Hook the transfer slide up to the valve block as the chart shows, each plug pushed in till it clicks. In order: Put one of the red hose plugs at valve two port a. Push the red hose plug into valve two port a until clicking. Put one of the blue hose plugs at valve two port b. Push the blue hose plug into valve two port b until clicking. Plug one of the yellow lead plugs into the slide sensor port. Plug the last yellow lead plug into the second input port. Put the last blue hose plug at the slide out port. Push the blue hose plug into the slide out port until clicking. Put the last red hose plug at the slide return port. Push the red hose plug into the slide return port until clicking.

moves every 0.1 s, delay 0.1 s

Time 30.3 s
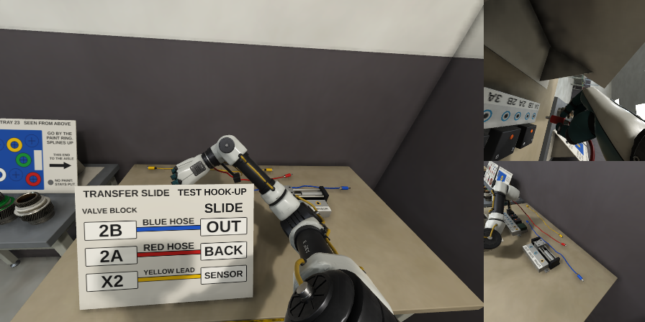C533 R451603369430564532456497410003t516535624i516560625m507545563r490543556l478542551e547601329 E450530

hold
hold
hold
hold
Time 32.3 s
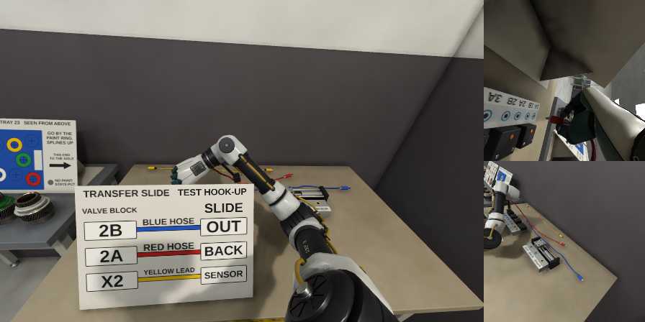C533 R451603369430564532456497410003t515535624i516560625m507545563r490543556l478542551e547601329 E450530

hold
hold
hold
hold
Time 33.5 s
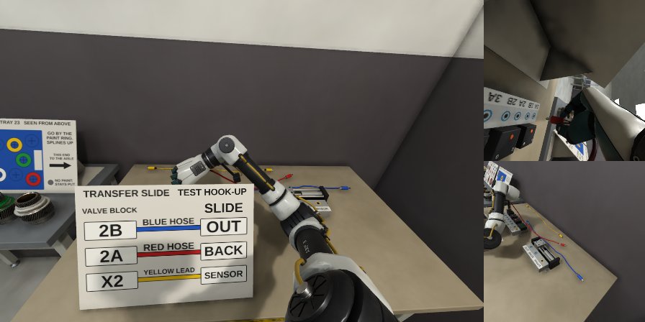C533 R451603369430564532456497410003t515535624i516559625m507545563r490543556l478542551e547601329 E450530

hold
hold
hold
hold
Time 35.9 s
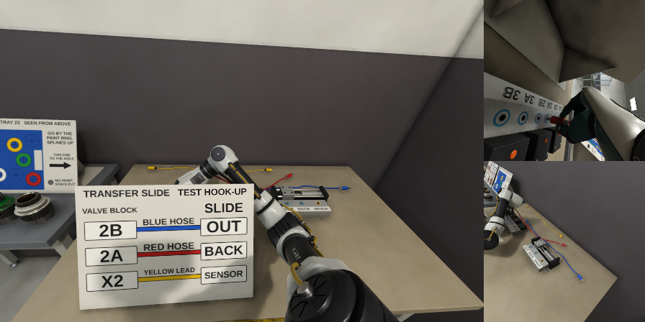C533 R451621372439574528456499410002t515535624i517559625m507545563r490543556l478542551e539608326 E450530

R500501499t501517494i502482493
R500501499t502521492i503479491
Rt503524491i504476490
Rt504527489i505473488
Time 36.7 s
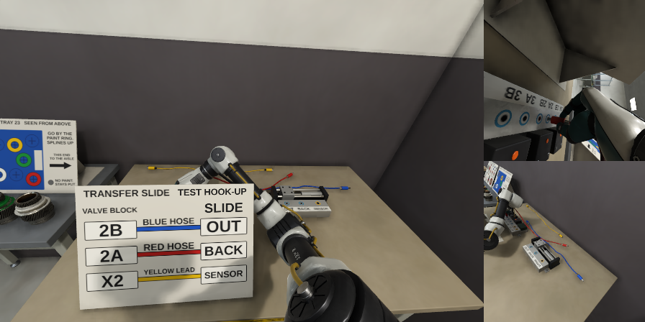C533 R451621372439574528456499410001t514536624i516558625m507545563r490543556l478542551e538608326 E450530

R500501499
R501502499
R501504499
R501505500
R500506500
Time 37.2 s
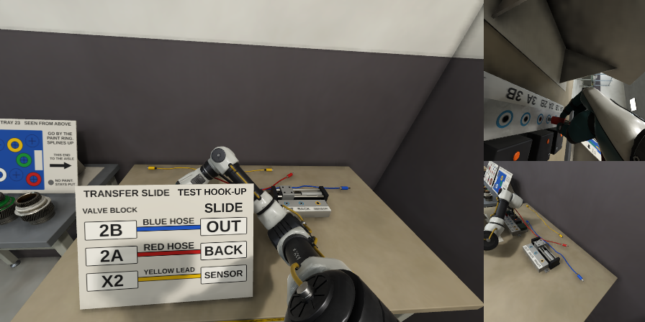C533 R452622372439574528456499410001t514536624i516558625m507545563r490543556l478542551e539608326 E450530

R500505500
R500504500
hold
R500502500
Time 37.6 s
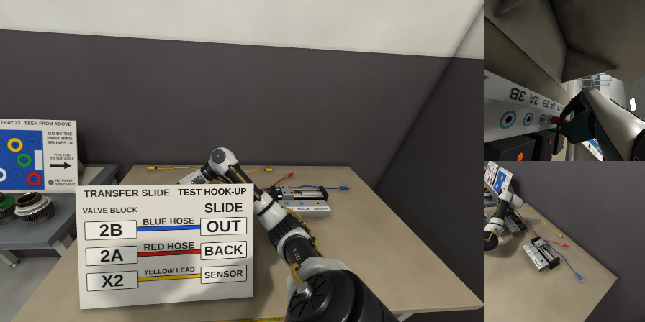C533 R451623373439574528457499410001t514536624i516559625m507545563r490543556l478542551e539609326 E450530

R499500499
R499499499
hold
hold
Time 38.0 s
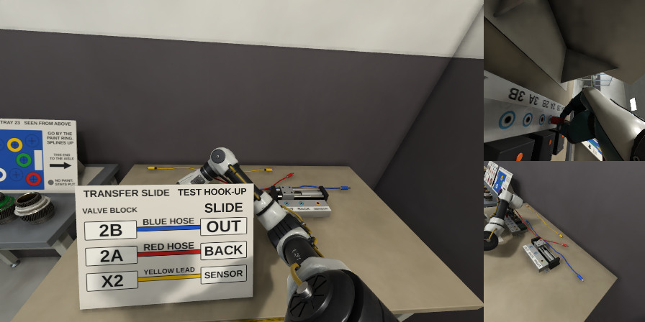C533 R451623372439574528456499410001t514536624i516558625m507545563r490543556l478542551e539609326 E450530

R500498499t503517494i503483494
R500497499t499500500i500499500
R499496499t500498500i500502500
R499494499t500496500i500504500
R499491499t500494499i499505499m500500502r500499502l500499501
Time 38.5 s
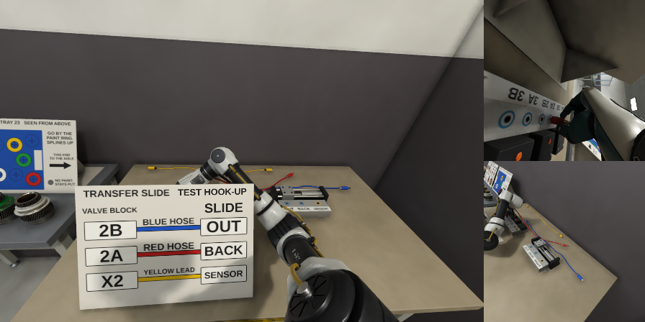C533 R451622372440575528456499410005t514533625i516561626m507545563r490543556l478542551e538608326 E450530

R500489499t500498500i499502500m500501503r500498504
R500489498i500499500m500501504r500499504l501498505
R500491498t501502500m500499506r500500504l500499504
Rm500499504r500500504l500499503
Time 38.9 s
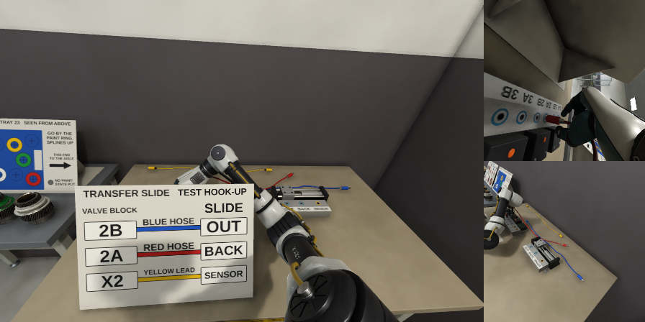C533 R451619372439574528456499410009t514530624i515563626m507546567r490541560l478540554e538607327 E450530

Rr500501503l500500502
Rm500500502r500500502
Rt500504500i500495500m499499505r500499503l501500504
hold
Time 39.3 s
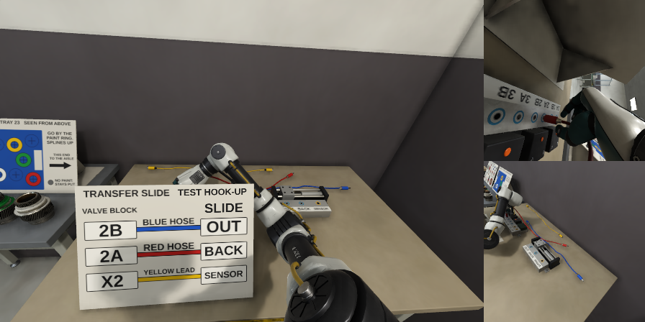C533 R451618372440574528456499410007t515531624i516562625m507544571r490541564l478540557e538607327 E450530

Rt500504500i500495500
Rt500504500i500495500
Rt500504500i501495500
Rt501500500i500498499
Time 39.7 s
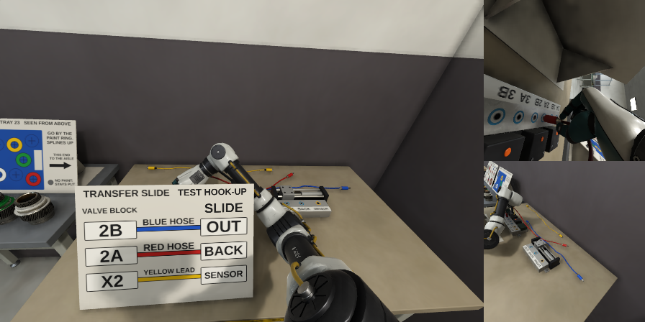C533 R451618372439574528456499410000t515536624i516556626m506543574r490540566l479539560e538607327 E450530

Rt501509497i502489496m500500499r500500499l500500499
Rt502518494i503481493m501500497r500500497l500500497
Rt502523491i504477490
R500498499m500500497r500500497l501500497
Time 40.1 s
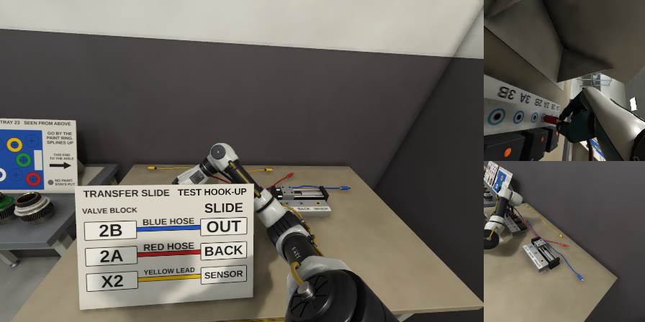C533 R451618372439574528456499410000t515536624i516554626m506543573r490540565l479539558e538607327 E450530

R500501500t502519493i504481492m500500497r500500497
R501505500t501513496i502487495m500500497r500500497l501501498
R502508500t501512497i502488496m500500497r500500497l500501498
R503512500t502514496i503486495m500500497r500500497l500500498
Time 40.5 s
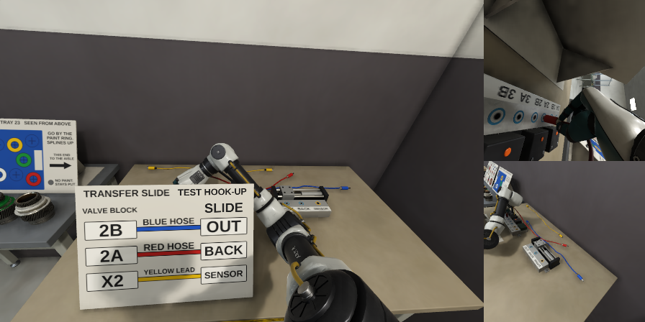C533 R451619373439574529456499410000t514536624i516554626m506544569r490540561l479540555e539607327 E450530

R502514501t503516494i503483493m500500497l500500498
R501515502t503513496i502486495m500500497r500501498l500501498
R499516502t502507498i501492497m500501498l500501499
R499516502m500500501r499501501l500500501
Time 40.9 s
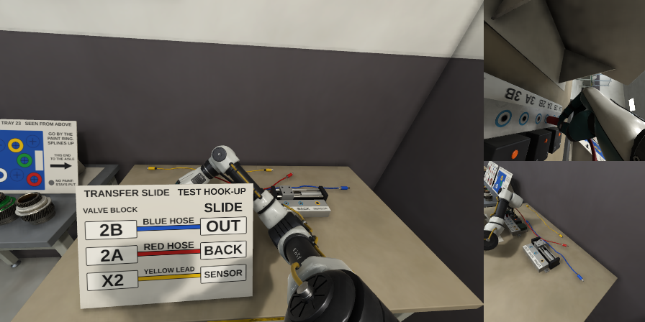C533 R452621373439574529457499410000t515542623i516553626m506544565r490541558l479541552e539608327 E450530

R498513503m500500503r499500502l500499502
Rm500500503r500500503l500499503
R496509503m500500502
Rt505504499i502489496
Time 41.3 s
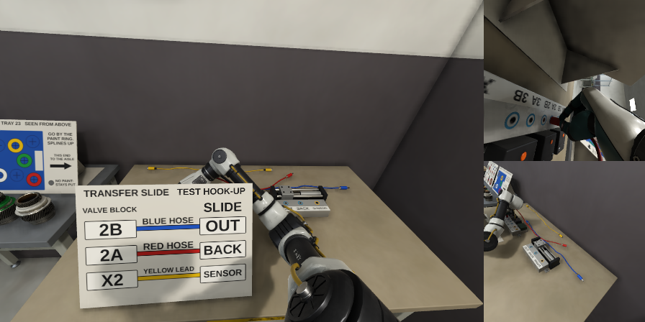C533 R452623373439574528457499410000t510543622i516555626m506544568r490541560l478540555e539608327 E450530

R495504502
R495499502t506506499i502487496l501500499
R494495502t506507498i502486495m500500499r500500499
R493492501t506508497i503485494
